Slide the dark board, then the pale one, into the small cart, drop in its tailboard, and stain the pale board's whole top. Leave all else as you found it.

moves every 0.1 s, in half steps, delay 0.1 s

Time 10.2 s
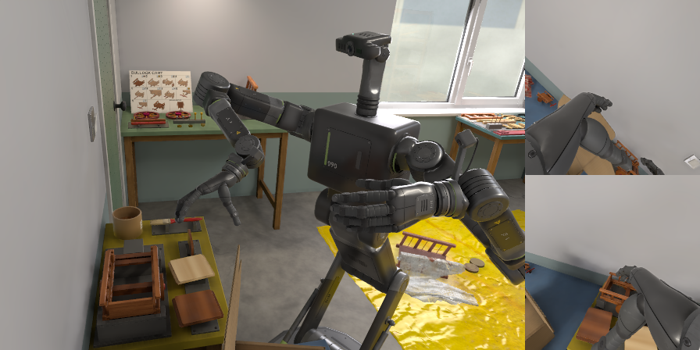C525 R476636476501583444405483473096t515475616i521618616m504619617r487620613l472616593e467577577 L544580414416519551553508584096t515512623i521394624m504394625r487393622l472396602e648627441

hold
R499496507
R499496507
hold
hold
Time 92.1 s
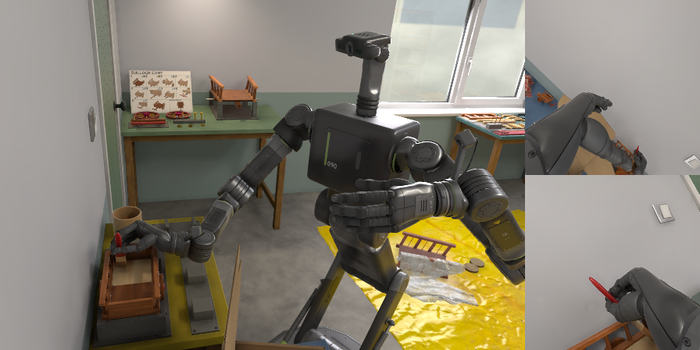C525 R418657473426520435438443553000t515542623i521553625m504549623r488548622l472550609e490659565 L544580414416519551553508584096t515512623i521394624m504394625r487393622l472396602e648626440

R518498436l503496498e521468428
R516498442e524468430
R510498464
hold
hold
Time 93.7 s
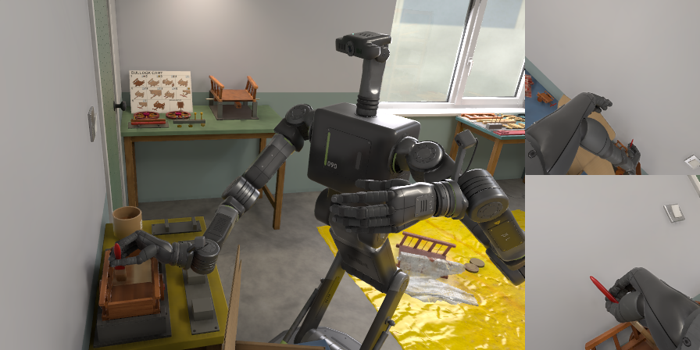C525 R422654460426520435438443554000t515542623i521553625m504549623r488548622l473549609e493654553 L544581414416519551553508584096t515512623i521394624m504394625r487393622l472396602e648626441

R479498603t500512495l501498499e471526600
R484506585e478516579
R491514553
R497516521
R498514506
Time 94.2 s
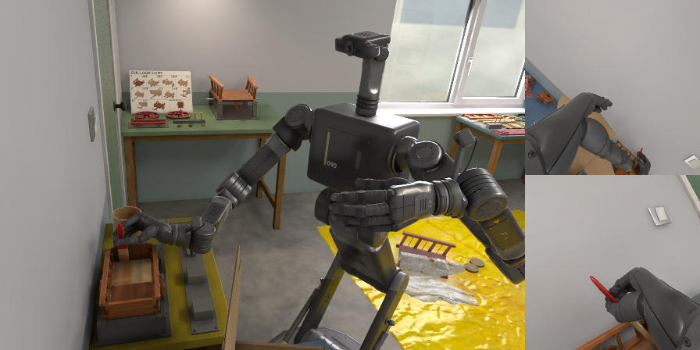C525 R417655481426520435437443554000t515542623i521553625m504549623r488548622l472549608e487660574 L544580415416519551553508584096t515512623i521394624m504394625r487393622l472396602e648626441

R502506494
R505502483
R509502465
R512500447
R517500435
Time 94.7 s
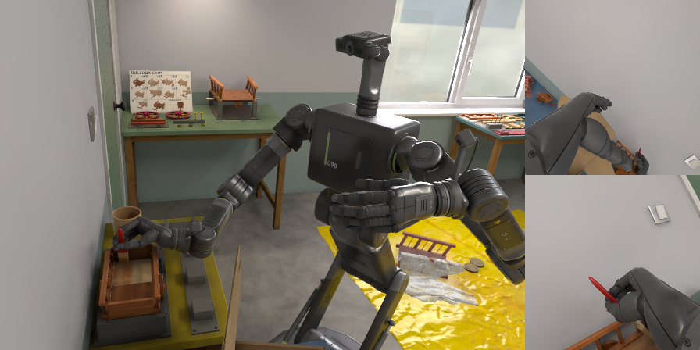C525 R418657478426520435438443553000t516542623i521553625m504549623r488548622l472550609e489660571 L544580415416519551553508584096t515512623i521394624m504394625r487393622l472396602e648626441

R517498435
R517498435
R517498435
R514498451
R507498477
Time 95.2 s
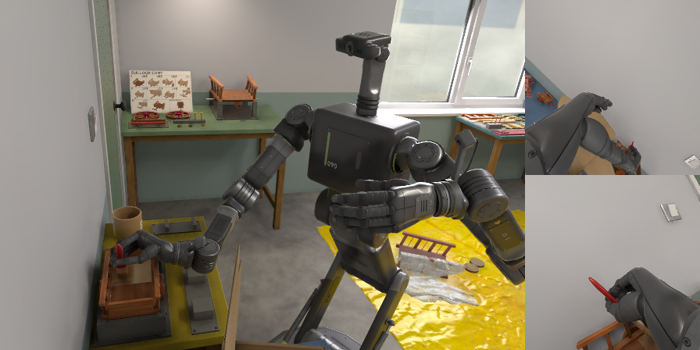C525 R422657461426520435438443553000t515542623i521552625m504549623r488548622l472551609e494655553 L544580414416519551553508584096t515512623i521394624m504394625r487393622l472396602e648626441

R500498497
hold
hold
hold
hold
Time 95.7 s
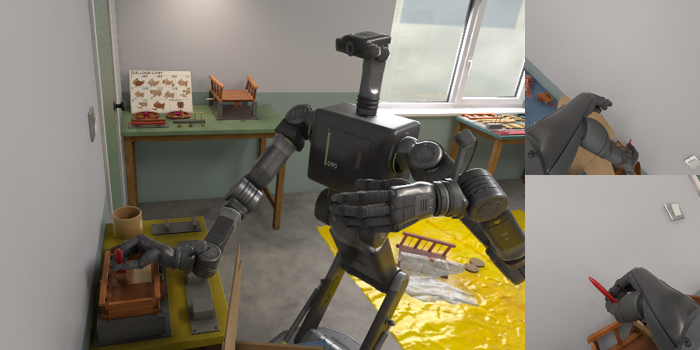C525 R423657457426520435438443553000t515542623i521553625m504549623r488548622l472550609e496653549 L544580415416519551553508584096t515512623i521394624m504394625r487393622l472396602e648626441

R502482507e491498508
R502462513e483500520
R498438527495498496500e474504536
R493424542494496492500
R486414559494492489500
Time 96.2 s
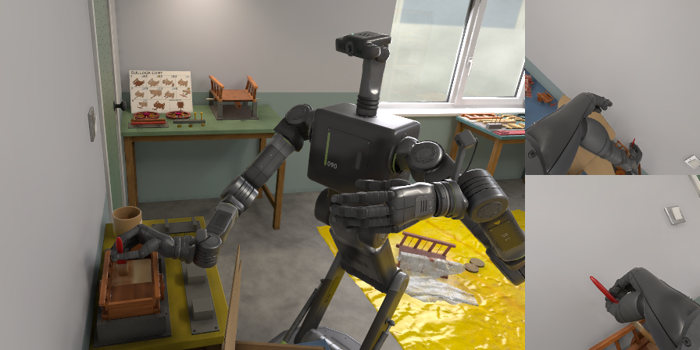C525 R423649460427521434436445554000t515542623i521553625m504549623r488548622l472549609e493654553 L544581414416519551553508584096t515512623i521394624m504394625r487393622l472396602e648626441

R482418575492488488500t500512496l503497499
R477440597491486489500e459510602
R476464609491484492500
R475486616492482493500
R477494618492480493500
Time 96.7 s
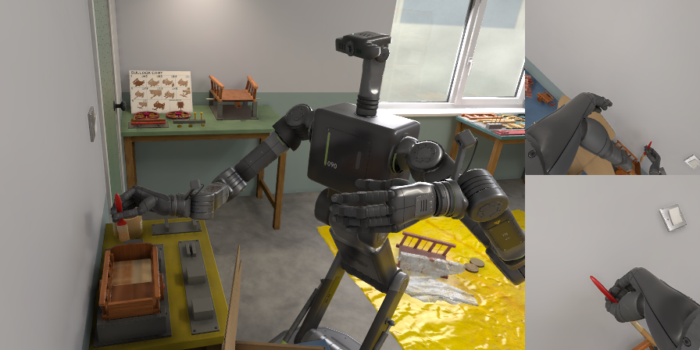C525 R418634482437523425425455549000t516542623i521553625m504549623r488548622l473549609e483656576 L544580415416519551553508584096t515512623i521394624m504394625r487393622l472396602e648626441

R477498618492480493500
R477498618491480495500
R477500618491480495500
R477502618492480493500
R477506618494478495500
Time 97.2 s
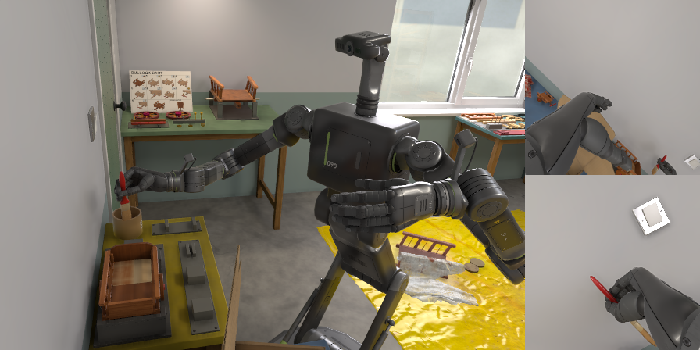C525 R412634511453520414415462537000t516542623i521553625m504549623r488548622l473548609e480653612 L544580415416519551553508584096t515512623i521394624m504394625r487393622l472396602e648626441

R477512618494474495500
R478518613495470496500l501498499
R479524609497466497500
R480530602498464499500
R482534596500466497500
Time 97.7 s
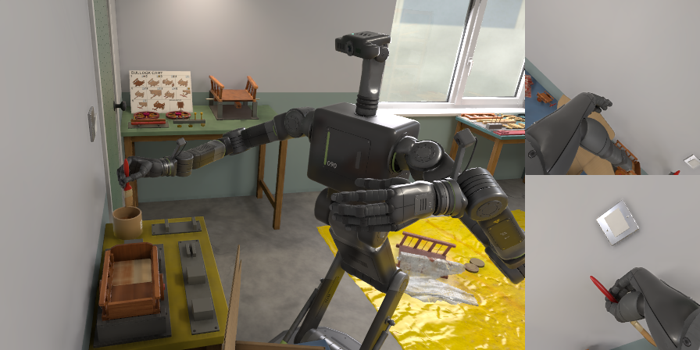C525 R407639539477518404407467516000t516542623i521553625m504549623r488548622l472548609e487640641 L544580415416519551553508584096t515512623i521394624m504394625r487393622l472396602e648626441

R488528577500472497500
R493518550498480499500
R497508524
hold
hold
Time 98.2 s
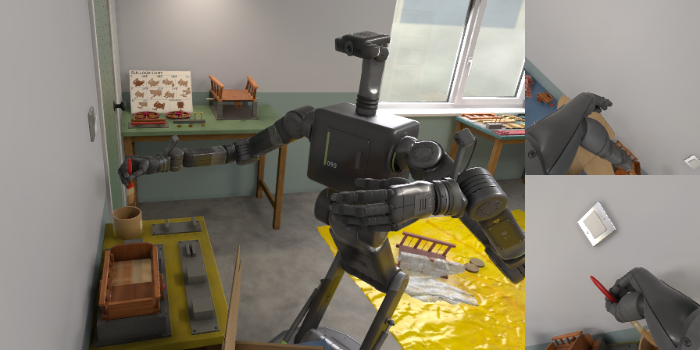C525 R405644554495518402405468499000t516542623i521553625m504549623r488548622l472548609e496651642 L544580415416519551553508584096t515512623i521394624m504394625r487393622l472396602e648626441

hold
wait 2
R501498496
R501498493
R501498496
hold
